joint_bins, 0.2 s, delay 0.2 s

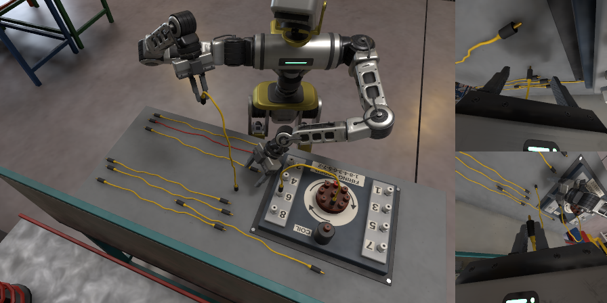R joints 118 80 -67 122 114 -104 23, 328 -301 417, 40 20 -90, -45 89 0, 15. L joints 81 8 -106 100 54 -46 44, 391 -140 76, 25 -51 -82, 90 44 0, 84. Torso joints 447. Base. Camera 985 -141 1033, -59 -9 -80, -7 100 -5

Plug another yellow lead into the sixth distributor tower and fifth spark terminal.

128 128 128 128 128 128 128 0 128 128 128 128 127 128 128 195 128 128 128 128
